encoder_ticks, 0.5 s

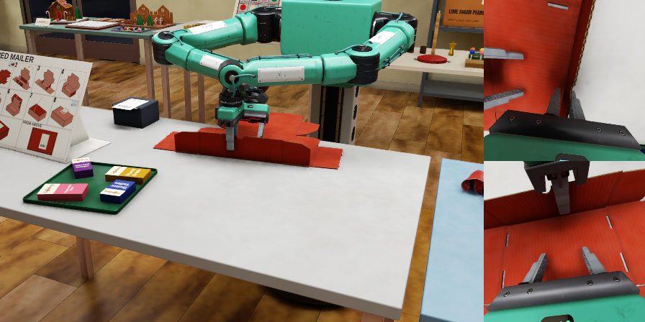R joints 80 41 -101 125 34 -75 87, 555 -116 18, 62 9 -78, 14 -99 0, 70. L joints 84 -4 -89 57 84 -88 159, 659 -116 44, 0 1 -100, 99 14 0, 17. Torso joints 546. Base. Camera 1884 459 567, -84 -37 -39, -41 91 0
2963,2509,897,3465,2439,1199,3037,70,3006,1997,1036,2698,3005,1043,3862,17,546,0,0,2048

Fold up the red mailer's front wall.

2951,2506,889,3441,2432,1217,3034,70,3004,1996,1037,2689,3007,1043,3851,4,545,0,0,2048
